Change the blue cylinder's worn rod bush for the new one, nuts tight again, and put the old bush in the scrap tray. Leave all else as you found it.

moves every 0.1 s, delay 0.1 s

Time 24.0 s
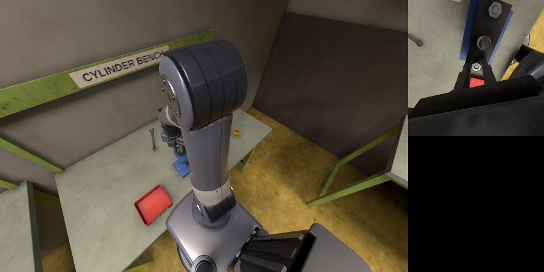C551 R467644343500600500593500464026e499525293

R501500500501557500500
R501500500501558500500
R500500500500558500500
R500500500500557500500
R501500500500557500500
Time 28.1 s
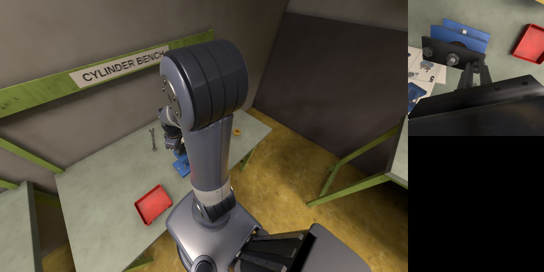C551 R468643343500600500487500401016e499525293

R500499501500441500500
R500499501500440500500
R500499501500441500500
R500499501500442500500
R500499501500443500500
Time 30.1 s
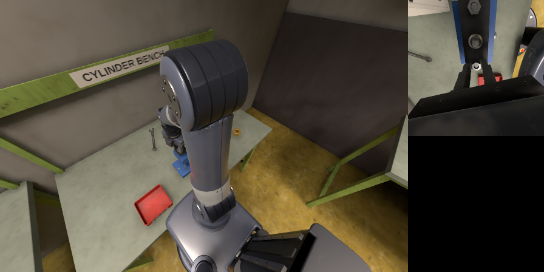C551 R468643344500600500577500436026e499525293

R500500500500557500500
R500499500500558500500
R501499500500559500500
R501500500500558500500
R501500500500558500500
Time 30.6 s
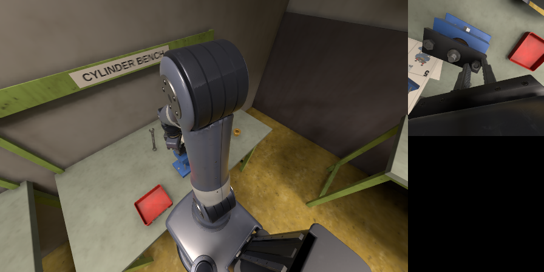C551 R468643344500600500479500402026e499525293

R500500500500557500500
R500500500500557500500
R500500500500558500500
R500499500500558500500
R500499500501558500500
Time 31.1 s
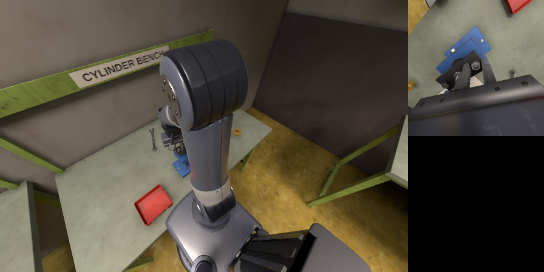C551 R468643344500600500404500474026e499525293

R501500500501558500500
R501500500500558501500
R501500500500558501500
R500500500500557500500
R500500500500557500500
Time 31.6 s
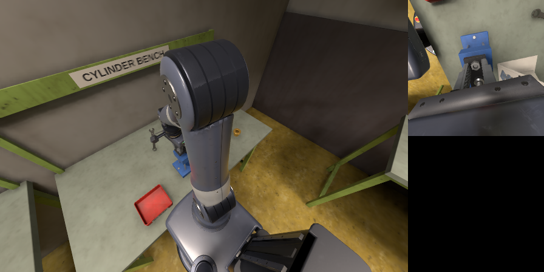C551 R468643344500600500425500566026e499525293

R500499500500558500500
R501499500500554500474
R500500500500534500500
hold
hold
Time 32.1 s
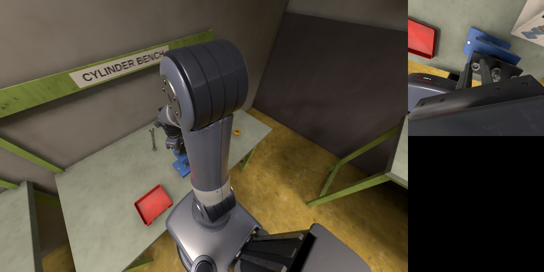C551 R468643343500600500519500598017e499525293

R500500501501496500500
R500500501501477500500
R500500501500456500500
R500500501500447500500
R500499501500445500500
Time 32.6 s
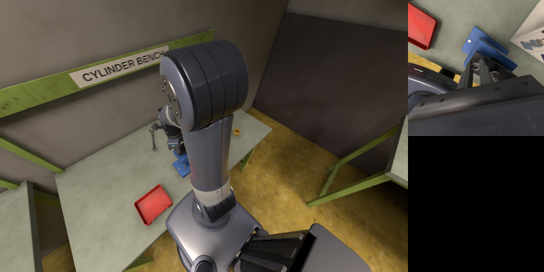C551 R468643343500600500488500599016e499525293

R500499501500444500500
R500499501500444500500
R500499501500444500500
R500499501500444500500
R500499501500444500500
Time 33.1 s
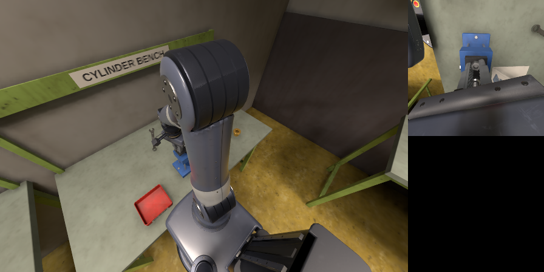C551 R468643343500600500408500540016e499525293

R500499501500445500500
R500499501500445500500
R500499501500445500500
R500499501500445500500
R500498501500444499500
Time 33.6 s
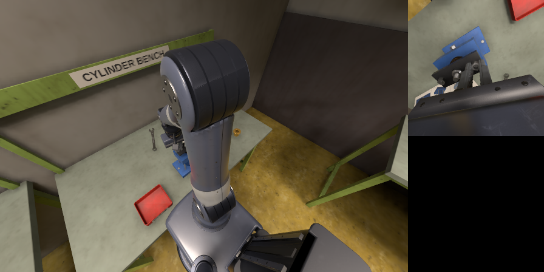C551 R468643343500600500419500441016e499525293

R500498501500445499500
R500498501500445500500
R500498501500445500500
R500498501500444500500
R500498501500444500500
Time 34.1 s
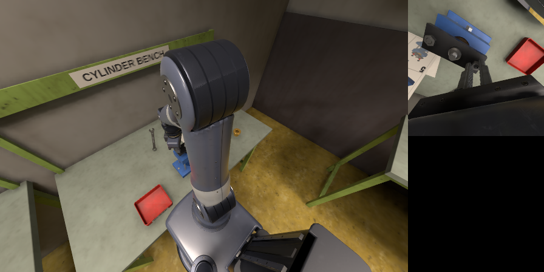C551 R468643343500600500499500400016e499525293

R500498501500445500500
R500498501500445500500
R500498500500446500500
R500498500500451500500
R500497500500457500500
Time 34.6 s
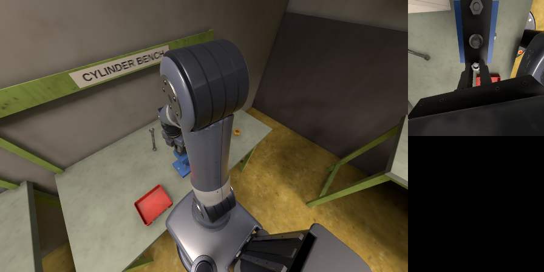C551 R468643343500600500590500457016e499525293

R500498500500471500500
R500500500500484500500
R501500500500494500500
hold
hold
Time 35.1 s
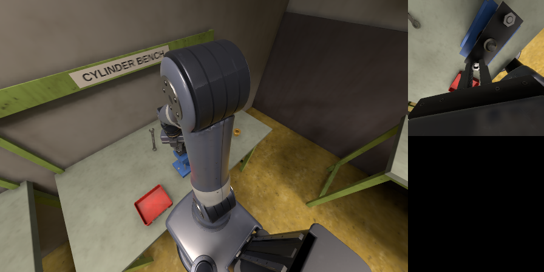C551 R467642344500600500600500504016e499524292

hold
R494493498500511500500
R485488496500524500500
R475500494500537500500
R467517493500547501500
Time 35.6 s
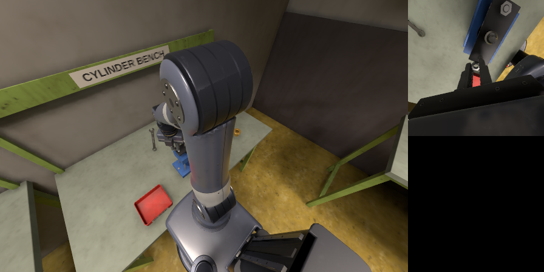C551 R463639342500600501598500480016e500524291

R465528492500553501500
R468531493500554501500
R470534493500554501500
R472537493500554501500
R474538494500554501500
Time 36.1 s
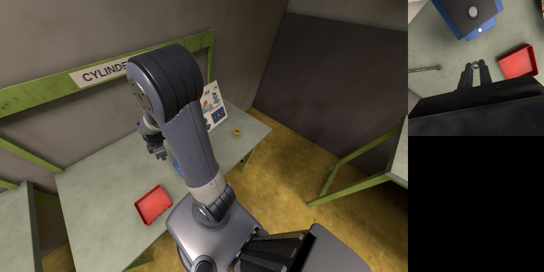C551 R445656338500600500537500407016e485529302

R475538495500554501500
R477539495500554500500
R479539495500553500500
R482537495501549501500
R486533496501543501500
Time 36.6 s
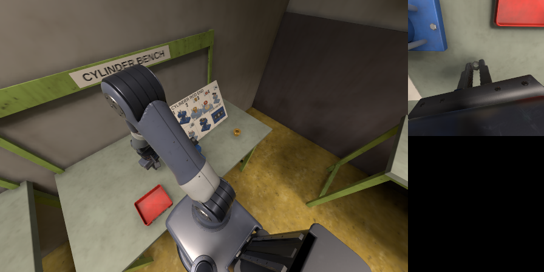C551 R433677335501600500442500418016e464541313

R490529497500538501500
R494525499500531501500
R497519499500519501500
R499514499500509500500
R501508500500503500500
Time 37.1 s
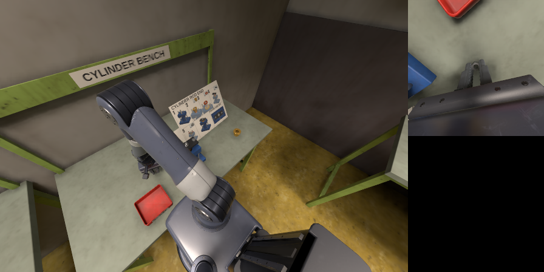C551 R428691334500600500408500461016e452553318

R502504500500501500510
R502502500
hold
hold
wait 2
R501487500500505500500
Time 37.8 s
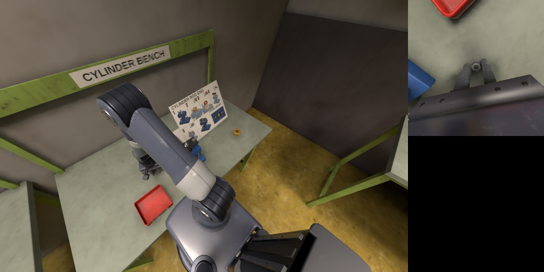C551 R428693334500600500407500462026e451555319

R501473501500512501503
R503462504500523501500
R505457509500534500500
R510452515500541500500
R514449520500546500500
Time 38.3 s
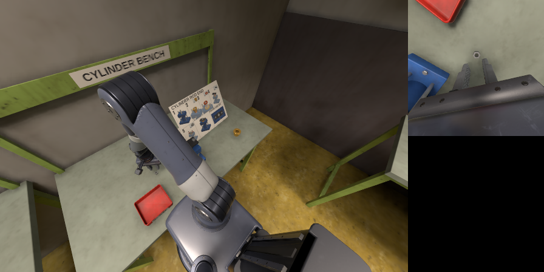C551 R429679336500600500400500495029e460544314

R520450524500549500500
R524453527500549500500
R529456528500548500500
R534459528500549499500
R540464525500549499500
